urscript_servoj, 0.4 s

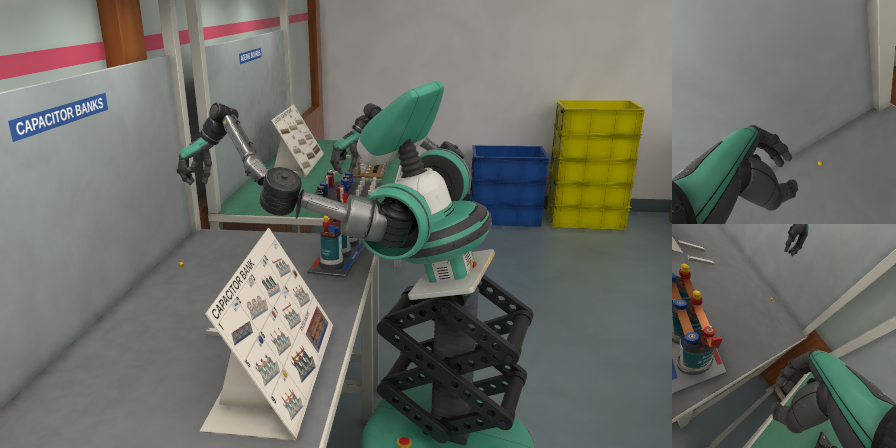R joints 69 82 -17 120 105 -85 -1, 455 -277 214, 1 1 -100, 76 65 1, 21, tips 15 29 124, 24 65 125, 7 64 125, -10 40 66, -22 39 59. L joints 127 28 -76 60 65 -93 46, 709 213 289, 0 -1 -100, -94 -33 0, 26, tips 15 -27 124, 24 -67 125, 6 -67 125, -10 -40 66, -21 -39 60. Torso joints 115. Base. Camera -407 1566 784, 41 -84 -36, -90 -43 -3
servoj([1.2120, 1.4279, -0.2958, 2.0972, 1.8389, -1.4808, -0.0151]) # right
rq_move(199) # right
set_thumb([0.015, 0.029, 0.124]) # right
set_index([0.024, 0.065, 0.125]) # right
set_middle([0.007, 0.064, 0.125]) # right
set_ring([-0.010, 0.040, 0.066]) # right
set_little([-0.022, 0.039, 0.059]) # right
servoj([2.2156, 0.4966, -1.3305, 1.0481, 1.1388, -1.6298, 0.8077]) # left
rq_move(186) # left
set_thumb([0.015, -0.027, 0.124]) # left
set_index([0.024, -0.067, 0.125]) # left
set_middle([0.006, -0.067, 0.125]) # left
set_ring([-0.010, -0.040, 0.066]) # left
set_little([-0.021, -0.039, 0.060]) # left
set_torso([0.115])
set_base([0.000, 0.000, 0.0000])

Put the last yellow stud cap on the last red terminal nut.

set_ring([-0.010, 0.040, 0.065]) # right
set_little([-0.022, 0.039, 0.060]) # right
servoj([2.0547, 0.4591, -1.3642, 0.9976, 1.0344, -1.4939, 0.9187]) # left
rq_move(187) # left
set_thumb([0.015, -0.026, 0.124]) # left
set_index([0.024, -0.068, 0.125]) # left
set_base([0.000, 0.000, -0.0002])
